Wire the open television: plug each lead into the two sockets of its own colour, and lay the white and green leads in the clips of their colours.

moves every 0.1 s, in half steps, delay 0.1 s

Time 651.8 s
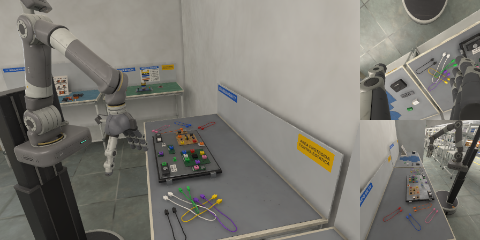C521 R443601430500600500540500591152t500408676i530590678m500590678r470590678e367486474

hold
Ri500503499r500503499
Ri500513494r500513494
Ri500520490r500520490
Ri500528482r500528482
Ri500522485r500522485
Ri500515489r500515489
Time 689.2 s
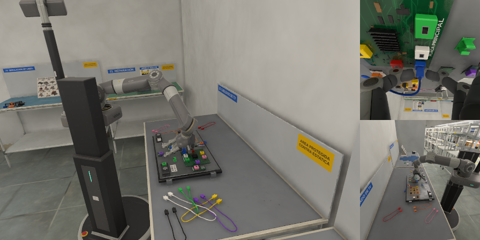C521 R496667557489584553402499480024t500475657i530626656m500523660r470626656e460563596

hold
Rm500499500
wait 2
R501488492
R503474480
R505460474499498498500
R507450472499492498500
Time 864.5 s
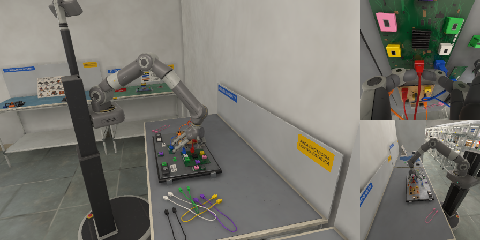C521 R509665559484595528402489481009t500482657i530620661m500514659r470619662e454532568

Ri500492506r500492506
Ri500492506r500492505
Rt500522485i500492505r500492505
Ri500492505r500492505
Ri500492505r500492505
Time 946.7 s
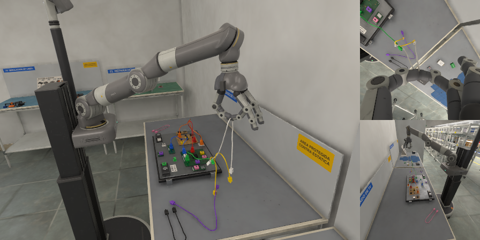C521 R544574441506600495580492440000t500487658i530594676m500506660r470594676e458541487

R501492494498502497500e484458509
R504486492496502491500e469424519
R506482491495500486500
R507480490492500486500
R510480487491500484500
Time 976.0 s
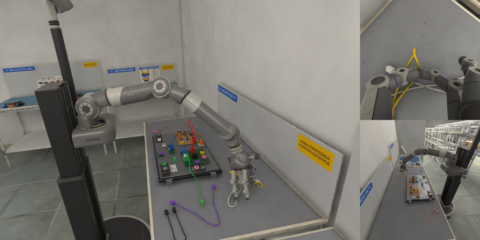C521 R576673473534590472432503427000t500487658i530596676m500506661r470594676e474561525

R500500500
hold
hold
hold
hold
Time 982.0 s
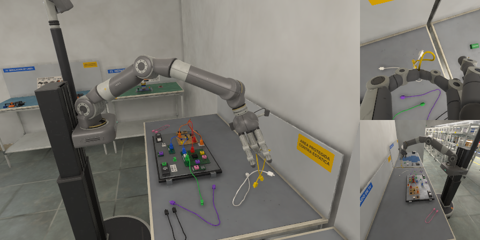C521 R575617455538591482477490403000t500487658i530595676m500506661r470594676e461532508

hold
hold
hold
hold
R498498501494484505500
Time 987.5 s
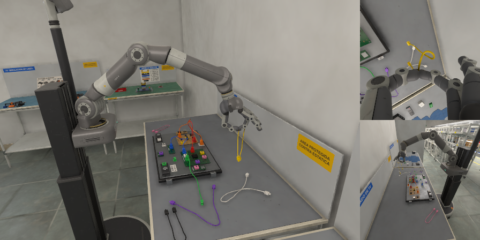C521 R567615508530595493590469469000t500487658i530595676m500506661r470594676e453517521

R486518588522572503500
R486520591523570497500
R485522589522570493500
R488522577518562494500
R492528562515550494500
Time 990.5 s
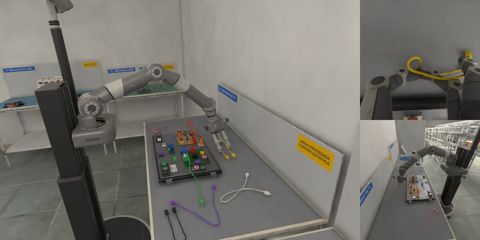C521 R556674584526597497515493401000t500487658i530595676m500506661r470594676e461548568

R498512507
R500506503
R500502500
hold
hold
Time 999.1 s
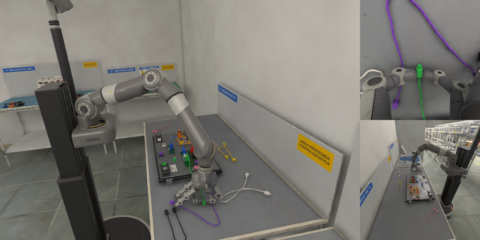C521 R516682456494600500400494500009t500482658i530624658m500513660r470622659e469548510

Ri500492506m500490495r500493505
Rt500506497i500492506r500494504
Ri500492506r500495503
Ri500492505r500493505
Ri500492505r500492505
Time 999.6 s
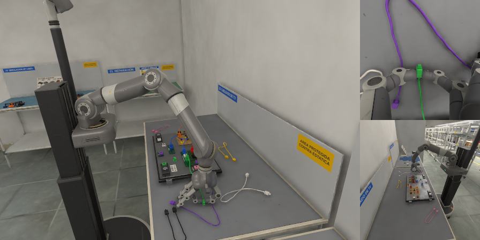C521 R516682456494600500400494500007t500482657i530616664m500512660r470610668e469548510

Ri500494504
Rt500502499i500499501m500496497r500502499
Rt500496500i500507495m500505499r500510493
Rt500493501i500511491m500510500r500518486
Rt500492501m500511500
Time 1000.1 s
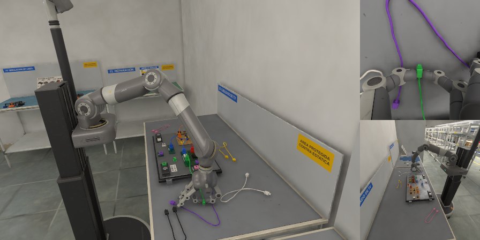C521 R516682456493600500400493500009t500482658i530615665m500513660r470610669e469549510

Rt500492501r500513489
Rt500494501m500503501
Rr500505496
Rt500497501m500499500r500505496
Rr500503497
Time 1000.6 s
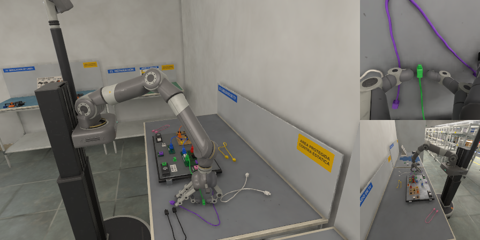C521 R516682456494600500400494500026t500474657i530624657m500524660r470622660e469548510

hold
hold
R500488500t500499501r500503497
R500474500500498500500r500504496
R500474500500496500500t500501500
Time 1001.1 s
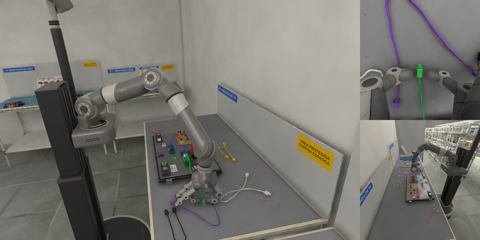C521 R516681456494600500400494500027t500473658i530624657m500523660r470622660e468547510

R498486501500494500500t500502500
R498504501
R500518500r500503497
R500524500e503514490
R500520500
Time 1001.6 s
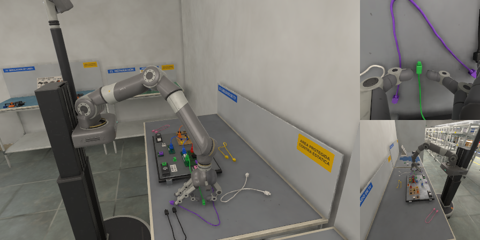C521 R516679456494600500400494497026t500474658i530624657m500523660r470622660e468546510

hold
hold
R500502500r500503497
R500502500
Rt500504500m500496500
Rt500505500m500495500r500504496
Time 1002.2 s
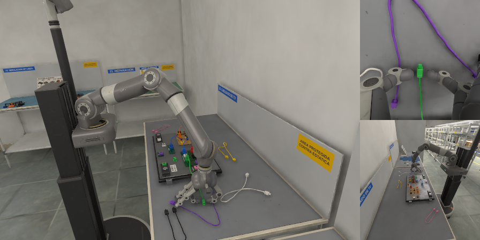C521 R516682456495600500400495497025t500475658i530624657m500523660r470620661e468547509

Rm500495500
Rt500504500m500495500
Rt500503500m500495500
Rt500503500m500495500
Rt500503500m500495500
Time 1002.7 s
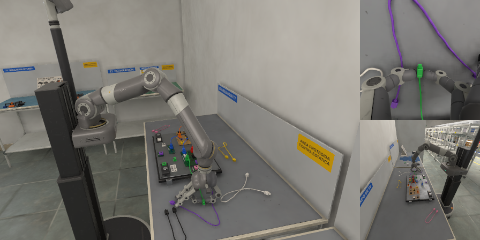C521 R516682456495600500400495497012t500480658i530624657m500515660r470620661e468547509

Rt500504500m500495500
Rt500501500m500497499
Rt500503498i500496504m500493496r500502498
Rt500506496i500493506m500490494r500498502
Ri500493506m500489494r500494504
Rt500506497i500492506m500490495r500493505
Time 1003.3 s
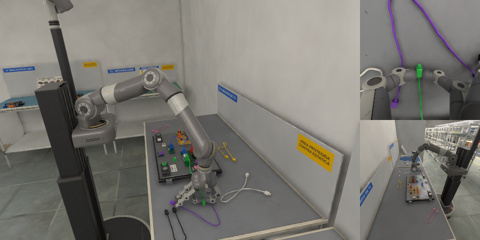C521 R516682456495600500400495497007t500482658i530622659m500512660r470618663e468547509

Ri500492506r500493505
Rr500492505
R500500500500498500500i500492506r500492505
hold
R503502500i500492505r500493504
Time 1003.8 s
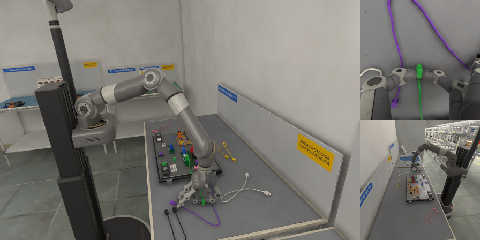C521 R516682456493600500400493497007t500482657i530615665m500512660r470608670e468547509

Rt500504498i500496503m500492496r500496502
Rt500500499i500505496m500499498r500505497
Rt500494501i500514490m500508500r500511493
Rt500493501i500513490m500510500r500511493
Rt500493501i500510492m500511500r500512490
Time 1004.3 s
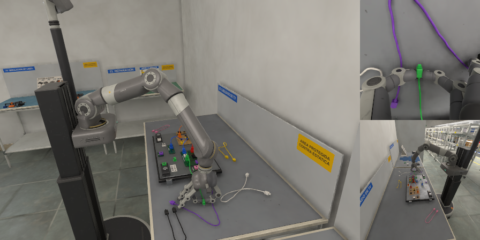C521 R516682456493600500400493496010t500481657i530615665m500514660r470611668e468548509

Rt500493501m500506501
Ri500503497r500505496
Rr500503497
Rt500497501m500499500
Ri500503497r500505496
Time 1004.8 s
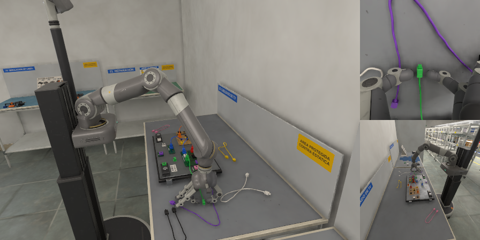C521 R516682456494600500400494496027t500474658i530623659m500524660r470619662e468547509

Rt500499501r500503497
hold
Rr500505496
R500494500t500500501r500505496
R500480500
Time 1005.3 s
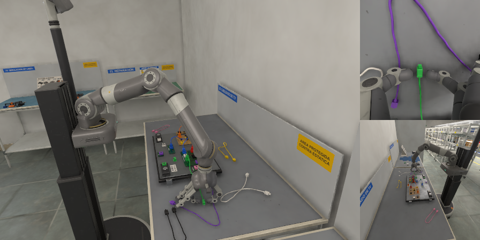C521 R516682456494600500400494496027t500473658i530622659m500523660r470617664e468547509

R500474500t500502500r500505496
R498480501r500504496
R500494500500498500500t500502499r500503497
R500512500r500503497
R500522500r500504496
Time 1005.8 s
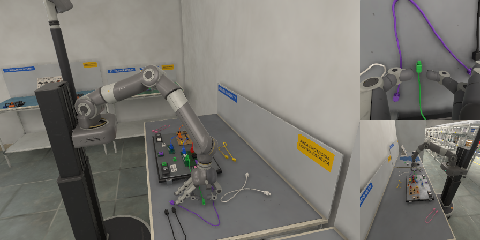C521 R516677456494600500400494496026t500474658i530622659m500523660r470622660e467544510

R500522500
R500516500
Rr500503497
hold
hold
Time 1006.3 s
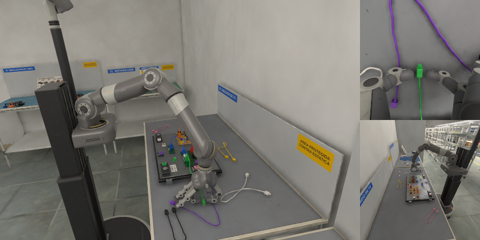C521 R516682456494600500400494495025t500475658i530622659m500523660r470621660e468547509

Rt500504501i500502498m500495500
hold
Rt500504500m500495500
Rt500504500i500503497m500495500
Rm500495500
Rt500503500m500495500
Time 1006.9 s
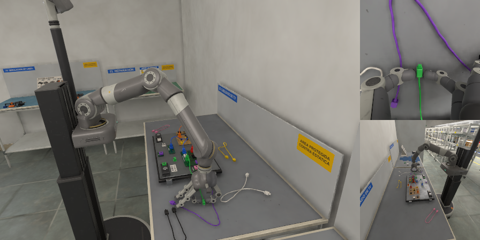C521 R516682456494600500400494495016t500479658i530621660m500517660r470621660e468547509

Rt500504500m500495500
Rt500504500m500495500
Rt500501499m500497498r500503497
Rt500504498i500501499m500492496r500501499
Rt500506497i500496503m500489494r500496503
Ri500493506m500489494r500494505
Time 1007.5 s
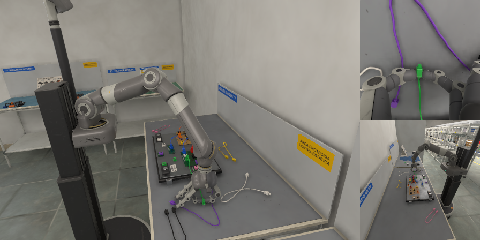C521 R516682456494600500400494495008t500481658i530621661m500513660r470620661e468547509

Rt500506497i500493506r500493505
Ri500495504r500495503
Ri500495503r500496503
Rr500493504
Ri500497502r500493505
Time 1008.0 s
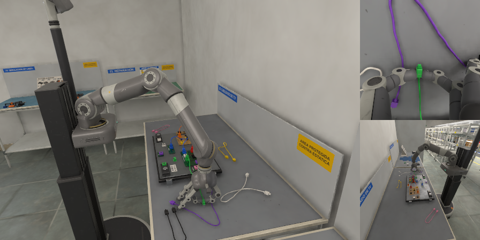C521 R516682456494600500400494495007t500482658i530611668m500512660r470611668e468547509

Rt500505497i500500501m500491495r500498501
Rt500500499i500506496m500499498r500502498
Rt500495500i500512490m500508499r500513490
Rt500493501i500511491m500511500r500513490
Rt500493501i500509493m500511500r500515488
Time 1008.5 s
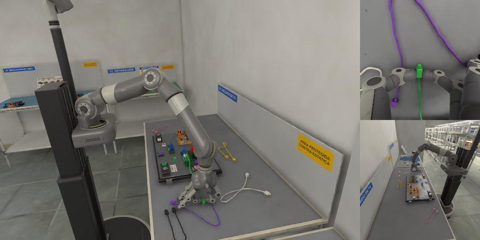C521 R516682456493600500400493495010t500481657i530614666m500514660r470609670e468548509

Rt500494501i500508493m500506501r500506495
Ri500505496r500506495
Rt500496501i500504497r500503497
hold
Rm500499500r500501499
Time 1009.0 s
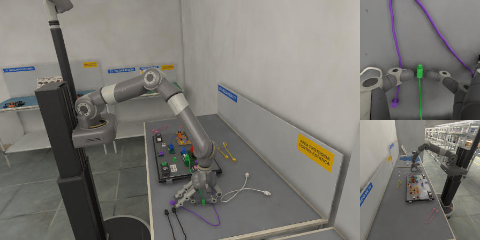C521 R516682456494600500400494495026t500474657i530624658m500524660r470624658e468547509

Rr500504497
Rt500499501
Rr500502498
R500494500t500500501
R500480500
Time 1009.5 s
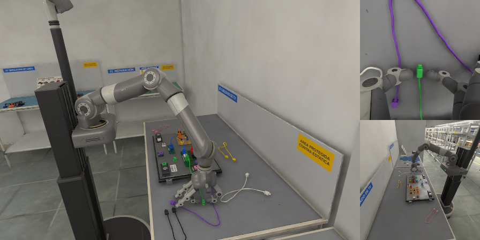C521 R516682456494600500400494495026t500473658i530624658m500523660r470625657e468547509

R500474500t500501500
R500478503500502500500t500502500
R501494502t500502499
R500512500
R500524500
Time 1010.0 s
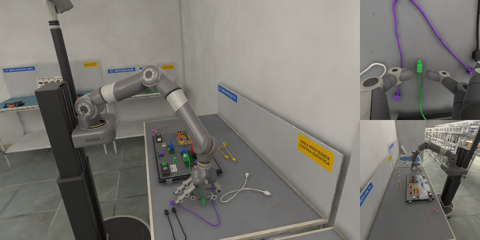C521 R516677457495600500400495496025t500474658i530624658m500523660r470625657e467544510

R500522500
R500514500
hold
hold
hold
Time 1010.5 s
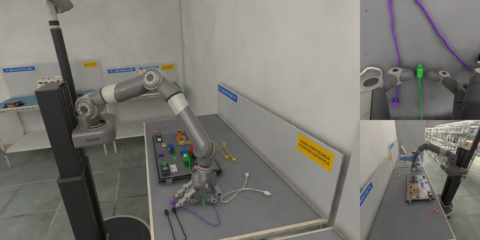C521 R516682457494600500400494496025t500475658i530624658m500523660r470625657e468547510

Rt500504500m500496500
Rm500495500
Rt500504500m500495500
Rt500504500m500495500
Rm500495500
Rt500503500m500495500
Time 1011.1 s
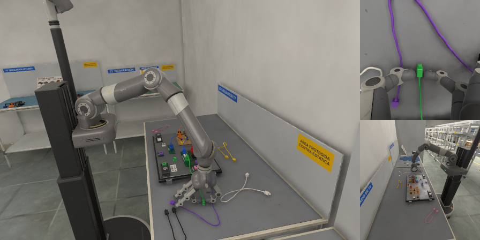C521 R516682457494600500400494496016t500479658i530624658m500518660r470625657e468547510

Rt500504500m500495500
Rt500504500m500495500
Rt500501499m500497498
Rt500504498i500498501m500493496r500495504
R500502500t500506496i500494505m500489494r500493506
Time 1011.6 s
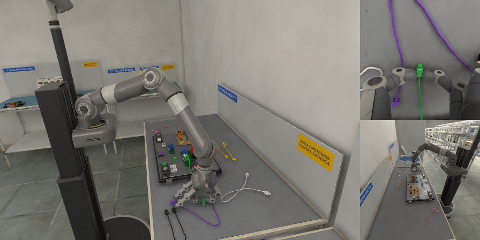C521 R516682457494600500400494496009t500481658i530623658m500513661r470625657e468547510

Ri500491507r500493506
Ri500492506r500492506
Ri500495504r500492506
Ri500498502r500492506
Ri500498501r500492505
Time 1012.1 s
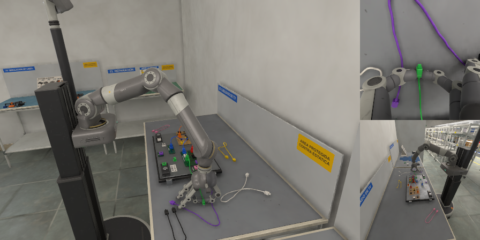C521 R516682456494600500400494496007t500482657i530610669m500512660r470613666e468547510

Rr500492505
Ri500501499
Rt500503498m500495496r500501500
Rt500497500i500509493m500504499r500506496
Rt500493501i500512491m500510500r500514490
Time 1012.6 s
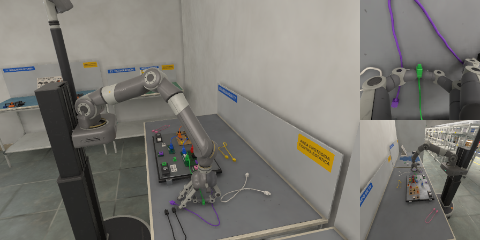C521 R516682457493600500400493496007t500482657i530608670m500513660r470608670e468547510

Rt500492501i500512491m500511500r500516488
Ri500511491m500509501
Rt500495501i500505495m500504501
Rt500496500i500505496m500501500
Ri500503497
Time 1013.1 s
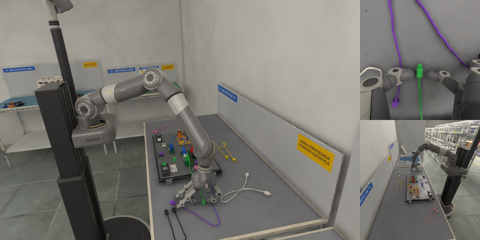C521 R516682457494600500400494496026t500475658i530617664m500524660r470623659e468547510

Rm500499500
Rt500499501i500505496
Ri500503497
Ri500504497
R500498500t500500501i500505496
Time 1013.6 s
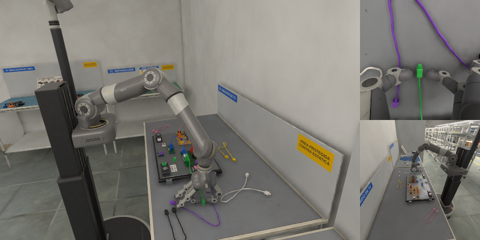C521 R516682457494600500400494496027t500473658i530618663m500523660r470623659e468547509

R500480500t500501501i500504497
R500462500i500505496
R500458500t500502500i500503497
R500466500i500503497
R500484500
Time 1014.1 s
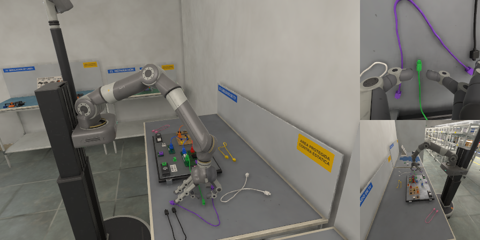C521 R516674457495600500400495496026t500474658i530623659m500523660r470623659e467543511

hold
hold
hold
R500514500
R500526500
R500530500
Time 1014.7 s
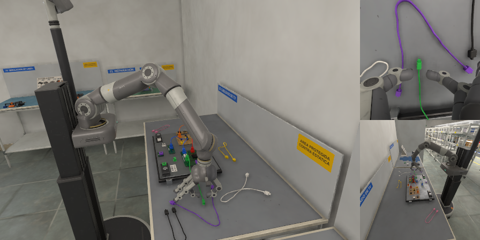C521 R516674457494600500400494496025t500475658i530625657m500523660r470623659e467542511

R500528500500502500500
R498524501
R500518500
R500512500
hold
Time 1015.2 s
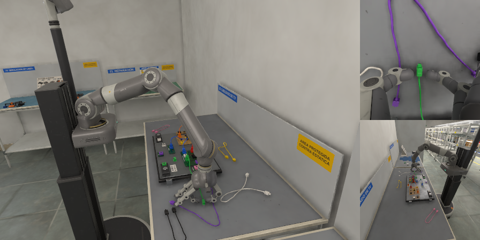C521 R516681457494600500400494497025t500475658i530625657m500523660r470623659e468547510

hold
Rt500503500m500496500
Rt500504500m500495500
Rm500495500
Rt500504500m500495500
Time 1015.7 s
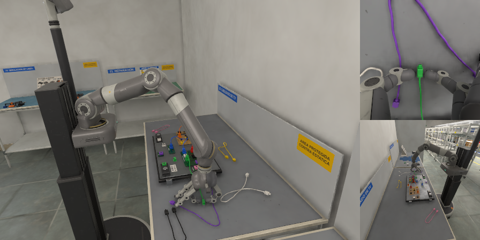C521 R516682457495600500400495497019t500477658i530625657m500519660r470623659e468547510

Rt500503500m500495500
Rt500503500m500495500
Rt500503500m500495500
Rt500504500m500495500
Rt500500499m500498499
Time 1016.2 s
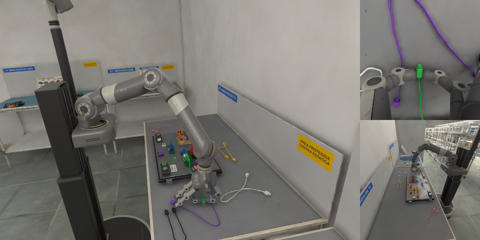C521 R516682457494600500400494497010t500481658i530625657m500513661r470623659e468547510

Rt500503499i500496503m500494497r500499500
Rt500505497i500493506m500490494r500495504
Rt500506497i500493506m500489494r500492507
Ri500492506r500493506
Ri500492506r500494504
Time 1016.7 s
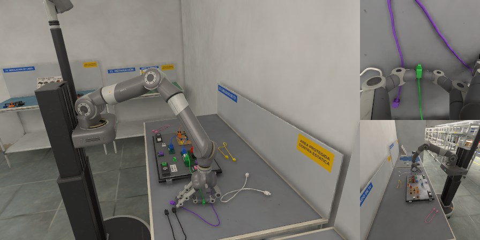C521 R516682457494600500400494497007t500482657i530619662m500512660r470615665e468548510

Rt500506498i500492506r500495504
Ri500492506r500497502
hold
Ri500492505m500490495r500499501
Ri500492505r500498501
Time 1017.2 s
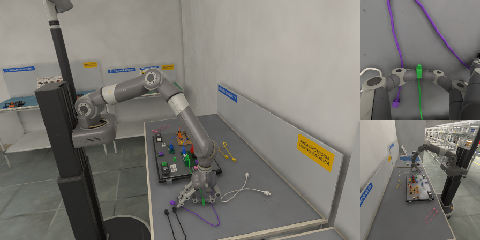C521 R516682457493600500400493497007t500482657i530615665m500512660r470609670e469548510

hold
Ri500492505r500499500
Ri500492505
R502500499i500492505
R502490499i500492505
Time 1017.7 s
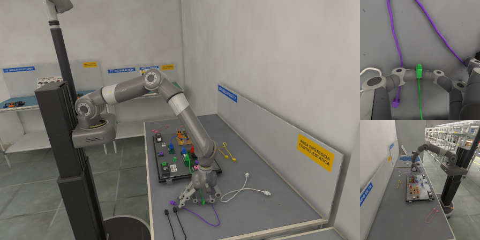C521 R516682457492600500400492497007t500482657i530607670m500512660r470606672e469548510

R504476502499496496500i500492505
R510458513500490497500i500492504
R518444527500484500500
R533440547500472503500
R545448566498462504500i500498501e493472533
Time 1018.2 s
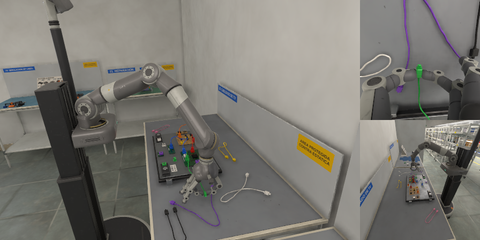C521 R519671461494600499401494487007t500482657i530596676m500512660r470602674e467542513

R556462583498454504500e499486541
R563476593498450504500
R566492600498450504500
R567502602498450504500
R564510597500452503500
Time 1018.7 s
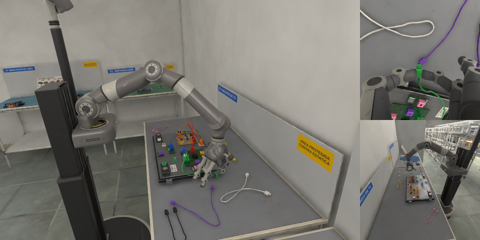C521 R535664485491599494417489445007t500482657i530595676m500512660r470602674e467540525

R559518588498454501500
R548528569498462501500
R533532550498474501500
R518528527500486500500
R506520511502494499500
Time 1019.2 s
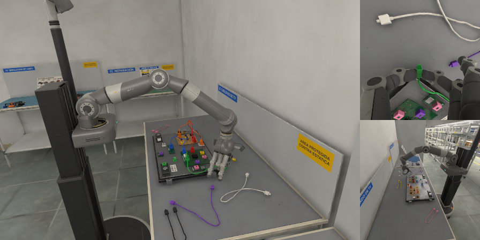C521 R548670505492599489442486420007t500482657i530595677m500512660r470602674e471552534

R502510503
hold
R500500500499500498500
R499500498
hold
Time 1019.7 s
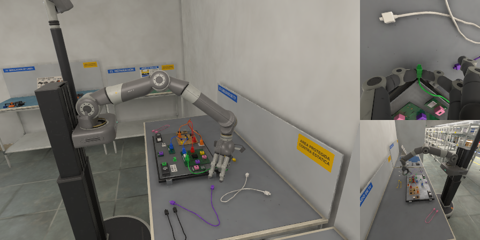C521 R549673506493599489443487419007t500482657i530595677m500512660r470602674e472554534

hold
R500502500501500502500
R500510500506502511500
R500522500509502516500
R500528500499500506500
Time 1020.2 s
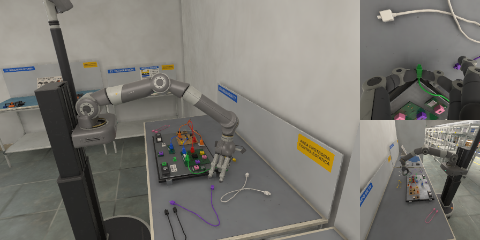C521 R549674506488599492443486419007t500482657i530595677m500512660r470602674e473557533

R498526501486498491500
R496516505476494475500
R498512504470492467500
R498506501471492465500
R498504504473492465500
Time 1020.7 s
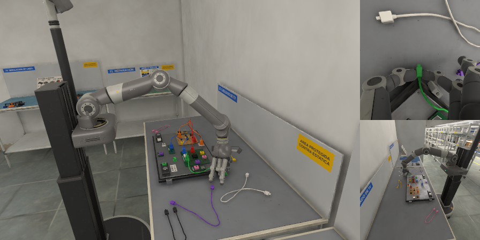C521 R549679505504597475444481420007t500482657i530595677m500512660r470602674e471554543

R498502504479494469500
R498502504485496476500
R500500503490498487500
hold
hold
